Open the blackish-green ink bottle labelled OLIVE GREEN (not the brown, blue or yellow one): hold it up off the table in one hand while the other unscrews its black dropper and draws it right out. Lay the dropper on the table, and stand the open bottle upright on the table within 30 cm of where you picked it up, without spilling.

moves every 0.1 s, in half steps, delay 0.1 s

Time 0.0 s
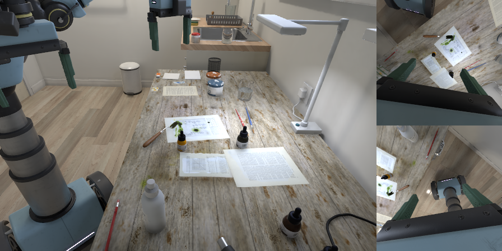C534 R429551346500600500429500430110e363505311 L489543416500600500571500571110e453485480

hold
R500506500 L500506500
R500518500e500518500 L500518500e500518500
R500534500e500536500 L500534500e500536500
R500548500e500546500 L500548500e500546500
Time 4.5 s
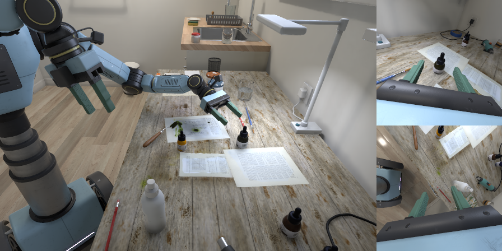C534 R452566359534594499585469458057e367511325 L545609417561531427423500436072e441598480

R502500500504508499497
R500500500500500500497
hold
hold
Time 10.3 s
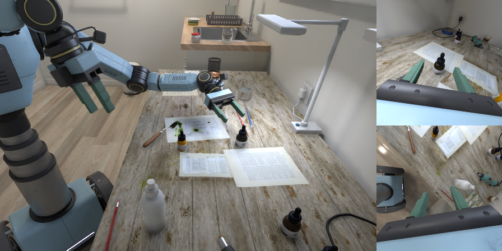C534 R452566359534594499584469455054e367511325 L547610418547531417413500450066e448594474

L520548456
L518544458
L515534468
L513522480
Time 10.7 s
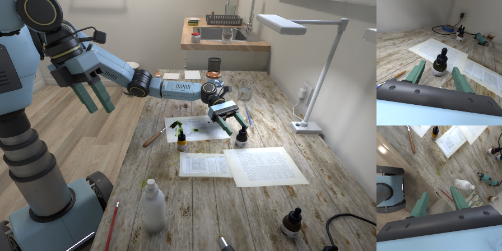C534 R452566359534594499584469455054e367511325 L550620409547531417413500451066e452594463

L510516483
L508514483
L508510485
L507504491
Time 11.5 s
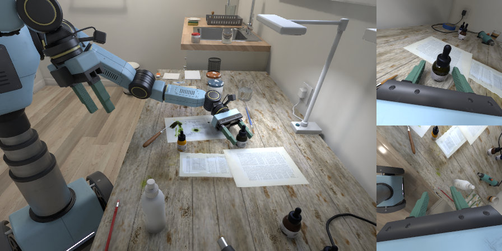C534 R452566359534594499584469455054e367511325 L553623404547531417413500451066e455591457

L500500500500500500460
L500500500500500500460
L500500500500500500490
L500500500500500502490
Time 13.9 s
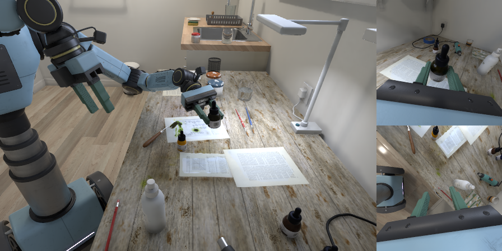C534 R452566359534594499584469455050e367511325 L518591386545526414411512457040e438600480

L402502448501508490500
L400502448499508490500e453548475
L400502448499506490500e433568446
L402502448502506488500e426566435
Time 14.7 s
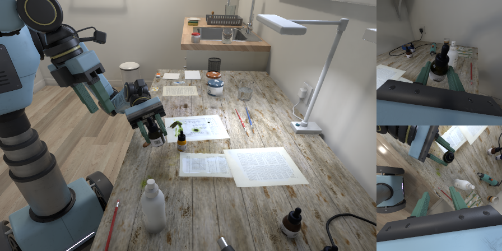C534 R452567359534594499583469453050e367511325 L475592365542520411411527464040e411621462

R514542500508524501500 L430502464499504492500
R520552499504516501500 L451502475501502494500
R518546498 L476500487500502498500
R512534500502502498500
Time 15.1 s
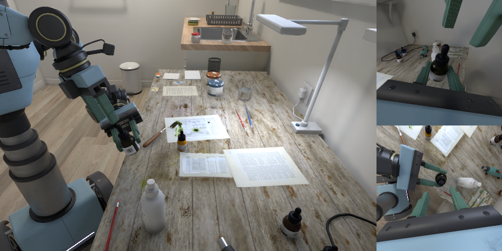C534 R455576359534594499575472440050e371516326 L462592358541517410412532466040e403623457

R508518501
R502510500
hold
hold
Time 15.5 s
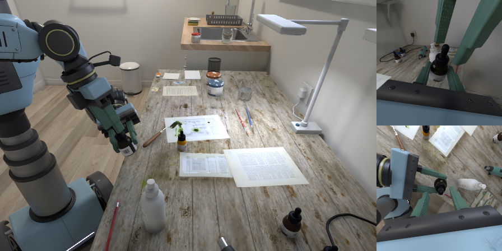C534 R457580359534594499574472439050e371518326 L462592357540517410411531466040e403623457

hold
R508508499500504500495
R514518498502508500492
R514522498502508500500
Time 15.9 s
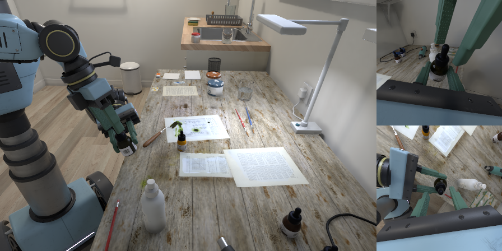C534 R458581359534594499573473438042e372519327 L462592358540517410411531466040e403623457

R510520497502508500500
R508518499
R506516499502504500500
R504510501
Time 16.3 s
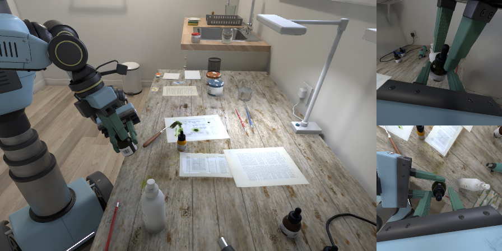C534 R460585359534594499570474434042e374522328 L462592358540517410411531466040e403623457

R502504500500500500497
R500500500500500500497
R500500500500500500461
hold
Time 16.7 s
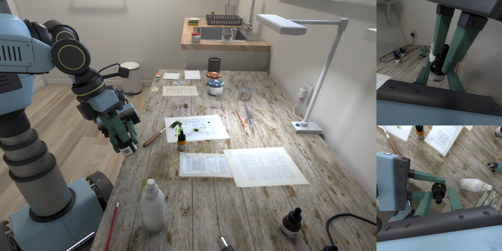C534 R460586359534594499570474433033e374523329 L462592358540517410411531466040e403623457

hold
hold
hold
hold
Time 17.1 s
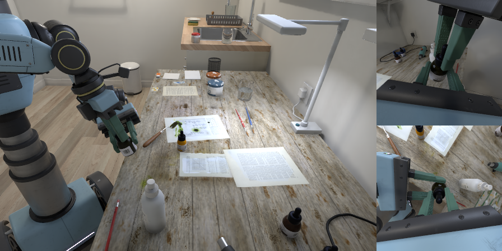C534 R460586359534594499570474433028e374523329 L462592357540517410411531466040e403623457

R500500500484456500500
R500498500468414500500
R500500498462396501500
R500500500462392501500
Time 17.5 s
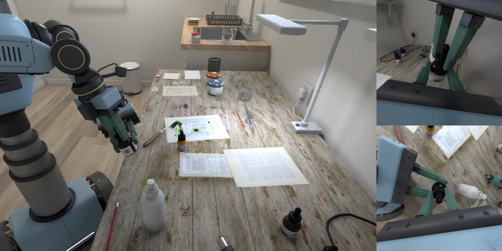C534 R460586359534594499590467470028e374524328 L462592357541517410411531466039e402623457

R500500500462394501500
R500498500462394501500
R500498500462394501500
R500500498462394501500
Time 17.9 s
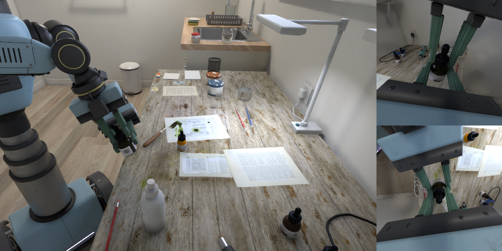C534 R460586359534594498581472551028e374526327 L462592357540517410411531466039e403623457

R500500498462394501500
R500500498464394501500
R500500500464394501500
R500498500462392501500
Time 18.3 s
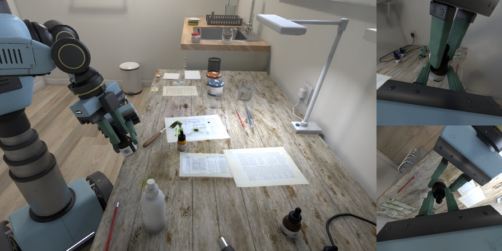C534 R460586359534594499520494598028e374527327 L462592357540518410411531466039e403623457

R498498500462394501500
R500500498462394501500
R500500498464394501500
R500500498464392501500
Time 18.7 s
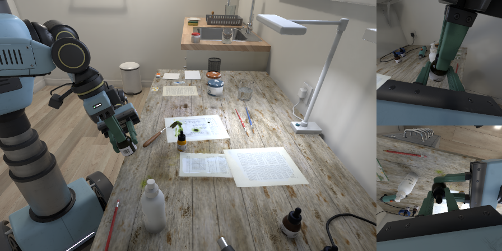C534 R460586359534594498445521581028e374528326 L462592357540518410411531466039e403623457

R498498498462394501500
R498498498462394501500
R500498498462394501500
R500500498462394501500
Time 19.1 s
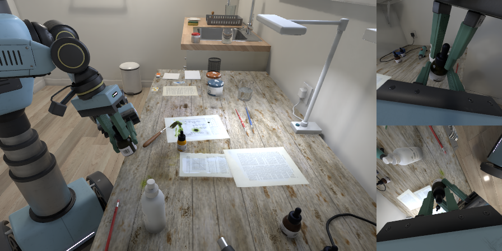C534 R460586359534594498407534511028e374529326 L462592357540518410411531466039e403623457

R500498498462394501500
R500498498461394503500
R500498498461394503500
R500500498462394501500
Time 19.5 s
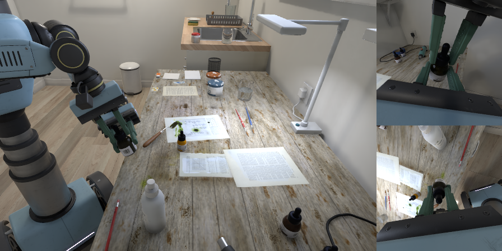C534 R460586359534594499429525434028e374530326 L462592357540517410411531466039e403623457

R500500498464394501500
R500498498464398501500
R500498498469418502500
R500498498478442501510
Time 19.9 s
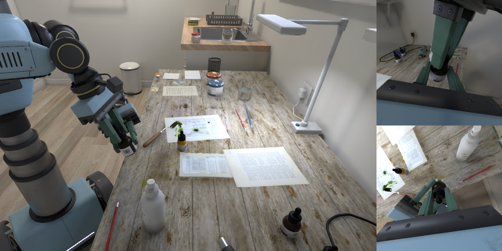C534 R460585359534594499495501400028e374530325 L462592357540517410411531466039e403623457

R500500498488470500500
R500500500
R500500502500498500500
R500500502502506500500
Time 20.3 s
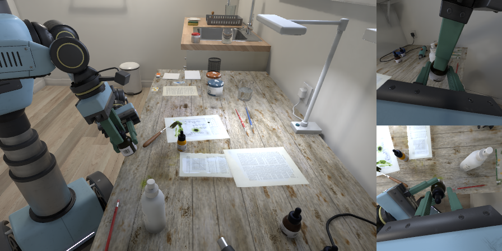C534 R460585358534594498515493401038e374530325 L462592358540517410411531466039e403623457

R500500502516544500500e501492504
R500500502530584500500
R500500500536602499500
R500500498536604499500
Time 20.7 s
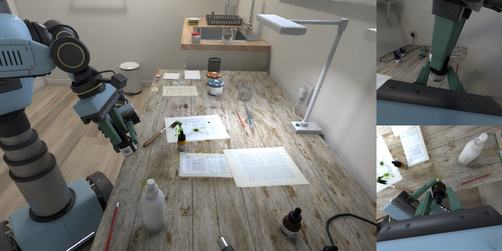C534 R460585359534594499475508404038e374529326 L462592358540517410411531466039e403623457

R500500498536606499500
R500500500536606499500
R500500502538606499500
R500500500538606499500
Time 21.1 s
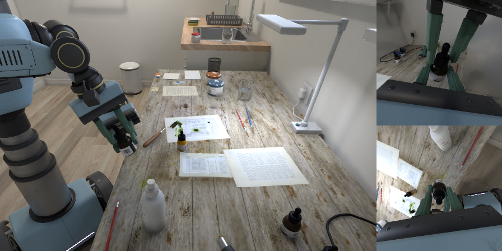C534 R460585359534594498416529454038e374529326 L462592358540517410411531466039e403623457

R500500500536606499500
R500500500536606499500
R500500502537606497500
R500500500536602499500
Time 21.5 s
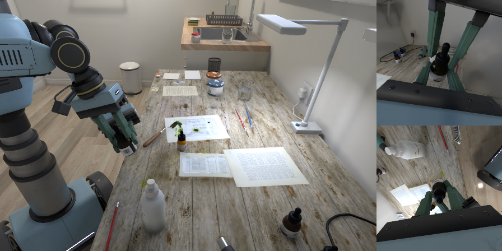C534 R460585359534594499412532535038e374528326 L462592358540517410411531466039e403623457

R500500498528582500500
R500500500520556499500
R500500500510530499500
hold
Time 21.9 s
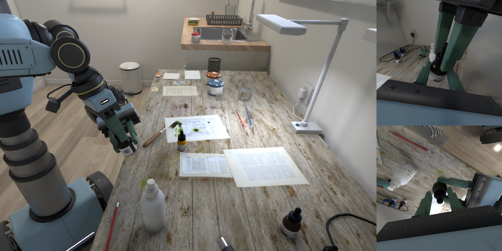C534 R460585359534594499441522578038e374528326 L462592358540517410411531466039e403623457

hold
R500500500500500500463
hold
hold
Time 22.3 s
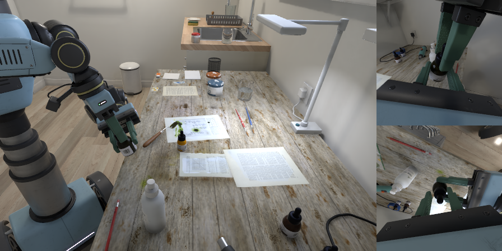C534 R460585359534594499445521581029e374528326 L462592357540517410411531466039e403623457

R500500498
R500500498498492500500
R500500498484456500500
R500498498470418500500
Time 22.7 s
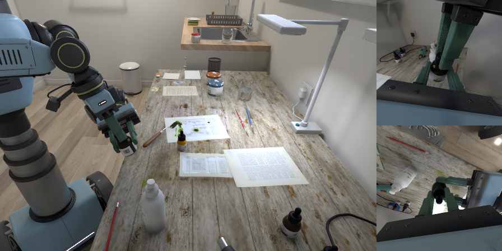C534 R460585359534594499441522577028e374528326 L462592357540518410411531466039e403623457

R500498500464398501500
R500498500464396501500
R500498500464394501500
R500498498462394501500
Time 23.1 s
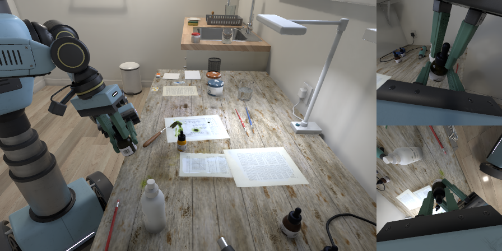C534 R460585359534594499406534510028e374529326 L462592357540518410411531466039e403623457

R500498498462394501500
R500498498464394501500
R500498498464394501500
R500498498462394501500
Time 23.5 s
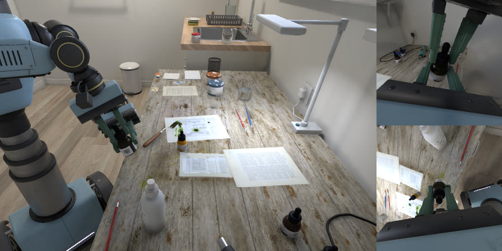C534 R460585359534594499430525433028e374530326 L462592357540518410411531466039e403623457

R498498500462396501500e500492502
R498498500464400501500
R500498500469418502500
R500496500478440501500
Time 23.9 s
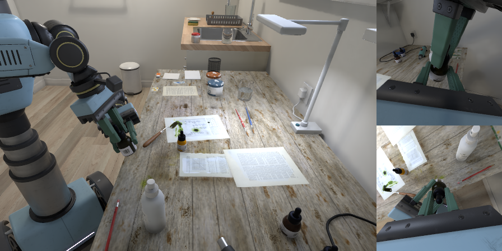C534 R460585359534594499495500400028e374529326 L462592357540517410411531466039e403623457

R498494500488468500500
R496492499
R498494500
hold
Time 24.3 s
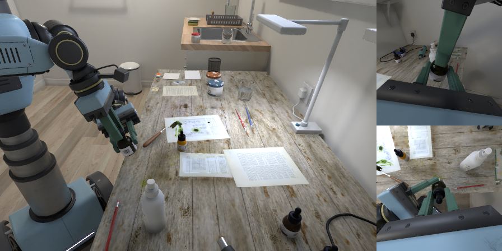C534 R459584359534594498515493401028e374528325 L462592357540517410411531466039e403623457

hold
hold
hold
hold
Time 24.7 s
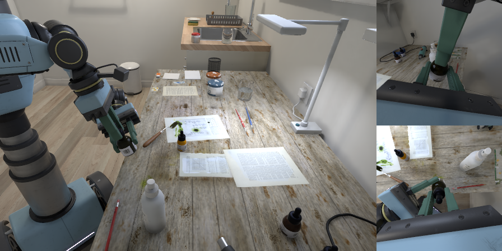C534 R459584359534594498515493401028e374528326 L462592357540517410411531466039e403623457

hold
hold
hold
hold
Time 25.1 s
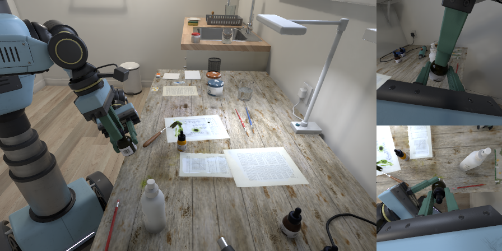C534 R459584359534594498515493401028e374528326 L462592357540517410411531466039e403623457

R492480501506514499500
R486460500512530500500
R480444501514542500500
R478440501516548498500
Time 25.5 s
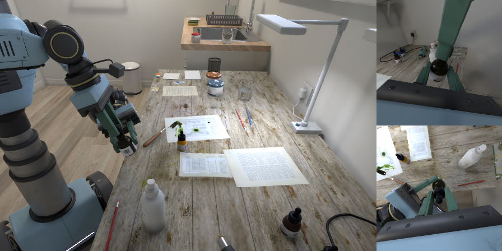C534 R457578359534594499500499400028e372524324 L462592357540517410411531466039e403623457

R484444502521556495500
R492454503528562490500
R505468507534568485500
R515478510541574479500 L502500502
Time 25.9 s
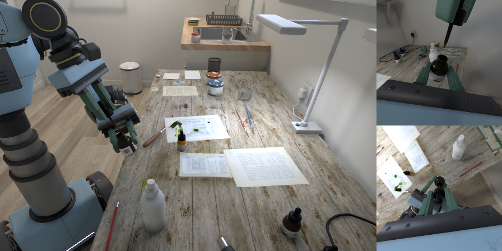C534 R455567359539592500459517410028e368518321 L462592358540517410411531466039e403623457

R519486511547576478500 L519500511500498502500
R521492511554572477500 L541498522499498504500
R523502511558570478500 L564498533501498506500e549484527
R525512511561566482500 L581498541501496508500e558480532
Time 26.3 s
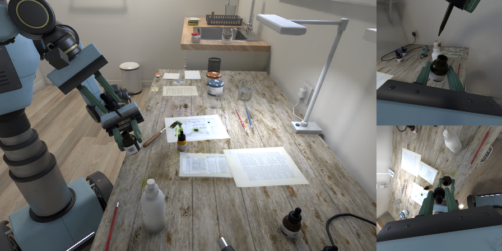C534 R459564362555583506427552455028e365520316 L468592361541518410411529466039e409622461

R528528516567564485500 L590498547499494510500e560476531
R530544516570560487500 L594498547499494510500
R534564517572556490500 L594496549499494510500
R536582519576552492500 L594496549501494510500
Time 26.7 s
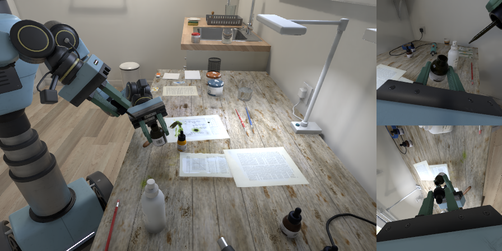C534 R465571365569571516428566520028e366532312 L487592370542521412410523463039e421616467

R537592521579548495500 L596498550501494510500
R537592521581544497500 L596496550499494510500
R534594519577538500500 L594496549499494510500
R528594514570532502500 L594498549501492510500
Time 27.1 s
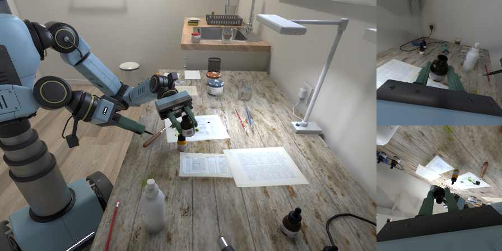C534 R473591369578555528446539574028e366560314 L507592381544524413410516459039e432610470

R521590509554524501500 L594498549501492510500
R511584506538516501500e486580530 L592498549499494510500
R506582503526510500500e486564528 L594496551499494510500
R502578500518508498500e486554526 L594500549501494510500
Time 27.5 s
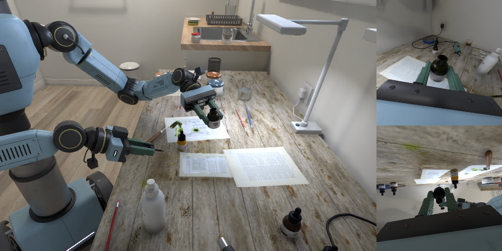C534 R476610371583545534459507591028e363579321 L528591391545527415411508455039e442602469

R500562500512506498500 L594506549501492510500
R500542500 L588518548499492510500
R500530500502502500500 L571546540499494508500
R500524500 L551576527
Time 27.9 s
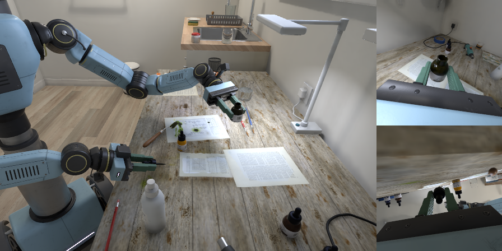C534 R476622371584541535462501592028e362586325 L547594401547530417413501452039e452593464

R500514498 L530596516502498502500
R500508498 L515598508
L509586505
R500506498500500502513 L506564503500498500500
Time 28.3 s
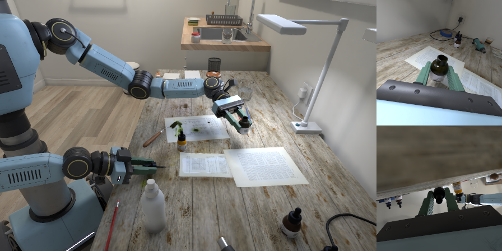C534 R476624372585540535462500592028e362587325 L553613404547531417413500451039e453593458

L504542503
R502502500498500502513 L500526500
L500516500
L500514500
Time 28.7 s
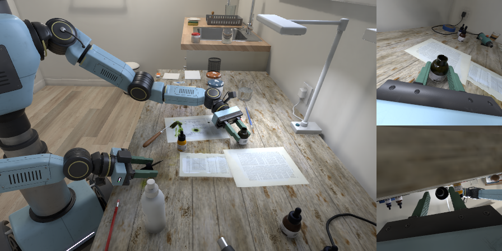C534 R477625371585541535462501592049e362586326 L553622404547531417413500450039e454593455

L500510500
R498498500 L500506500
hold
hold
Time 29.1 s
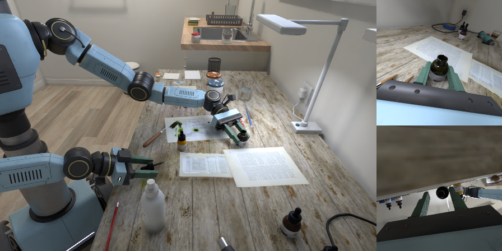C534 R476625371584541535462501592049e362586325 L553623404547531417413500450039e454592455

hold
L500502500500500500525
hold
L500500500
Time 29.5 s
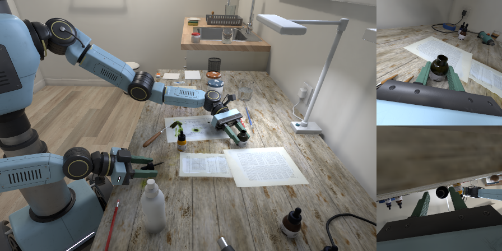C534 R476625371584541535462501592049e362586325 L553624404547531417413500450050e454592455

hold
hold
hold
R496492497 L497490504
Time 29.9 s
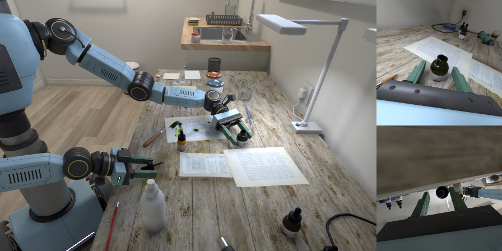C534 R476625371584541535462501592049e362586325 L553624404547531417413500450064e454592455

R487478494 L495468507
R477460489500500500504 L492442515
R467442487 L487420520
R464430485500500500505e472486454 L483410524e488498557
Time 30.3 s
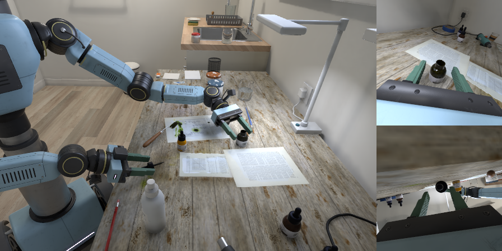C534 R473619370584541534462501592053e358587320 L552615407547531418413500450064e451594461

R463426487e476478454 L482406526500502500500e495488554
R471438490 L485418522
R481456491 L490440517
R489474494 L494466511
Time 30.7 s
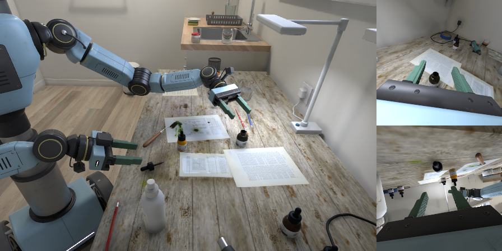C534 R466605367584541534462501593058e353583312 L549597412547531417413500451064e451592470

L497486506
R500498500500500500503
hold
hold
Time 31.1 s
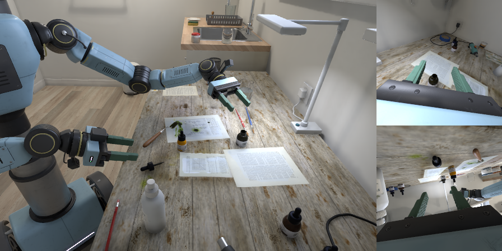C534 R465603367584541534462500592061e353582311 L548594413547531417413500451064e451592471

hold
hold
hold
hold
